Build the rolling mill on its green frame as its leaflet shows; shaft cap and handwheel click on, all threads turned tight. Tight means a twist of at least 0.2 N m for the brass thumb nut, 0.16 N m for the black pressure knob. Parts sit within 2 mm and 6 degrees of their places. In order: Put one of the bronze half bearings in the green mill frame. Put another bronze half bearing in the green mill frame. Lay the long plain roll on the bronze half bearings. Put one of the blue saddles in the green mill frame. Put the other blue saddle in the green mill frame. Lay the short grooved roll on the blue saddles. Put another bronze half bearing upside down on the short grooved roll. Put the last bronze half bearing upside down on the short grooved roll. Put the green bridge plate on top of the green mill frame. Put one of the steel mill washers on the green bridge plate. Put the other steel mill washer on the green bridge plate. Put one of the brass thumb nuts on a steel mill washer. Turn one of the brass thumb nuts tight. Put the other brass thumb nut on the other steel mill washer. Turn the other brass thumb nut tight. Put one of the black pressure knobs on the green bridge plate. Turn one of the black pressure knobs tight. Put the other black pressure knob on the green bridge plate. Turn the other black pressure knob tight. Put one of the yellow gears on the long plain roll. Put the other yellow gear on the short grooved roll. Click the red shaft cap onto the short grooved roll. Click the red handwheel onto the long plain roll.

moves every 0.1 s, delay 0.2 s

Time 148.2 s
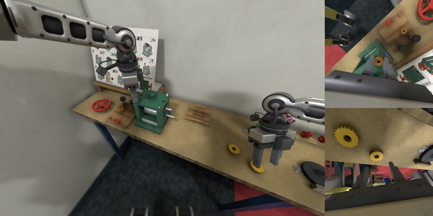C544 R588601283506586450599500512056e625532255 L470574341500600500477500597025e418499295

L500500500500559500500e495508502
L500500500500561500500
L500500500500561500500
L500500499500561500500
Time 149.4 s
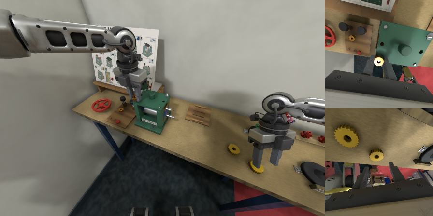C544 R588601283506586450599500512056e625532255 L470574341500600500584500446025e413509297

L499500499500561500500
L499500500500562500500
L499500500500562500500
L499500500500561500500
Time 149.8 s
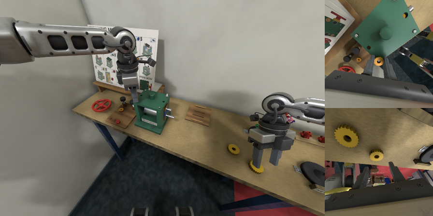C544 R587601283506586450599500512056e625532255 L470574341500600500511500401025e412512298

L499500500500561500500e499503500
L499500500500561500500
L499500500500561500500
L499500500500561500500
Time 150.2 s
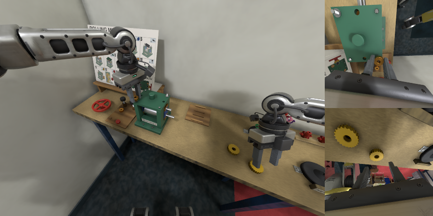C544 R588601283506586450599500512056e625532255 L470574341500600500429500430025e412515298

L499500501500562500500
L499500501500558500510e501502501
L499500501500536500508
L500500500500514500500
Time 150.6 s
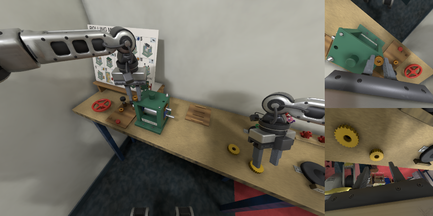C544 R587601283506586450599500512056e625532255 L470574340500600500401500512025e411518298

hold
L500500500500496500500
L500500500500475500500
L500500500500453500500
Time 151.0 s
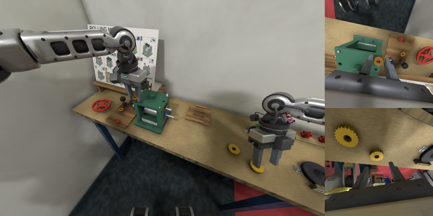C544 R588601283506586450599500512056e625532255 L470574341500600500410500544033e411518298

L500500500500442500500
L500500500500440500500
L500500500500440500500e501493499
L501500500500440500500
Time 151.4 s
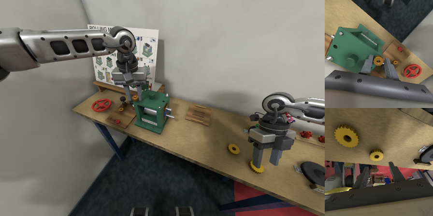C544 R588601283506586450599500512056e625532255 L470574341500600500401500489033e412517298

L501500500500440500500
L500500500500440500500
L500500500500440500500e501492498
L500500500500440500500
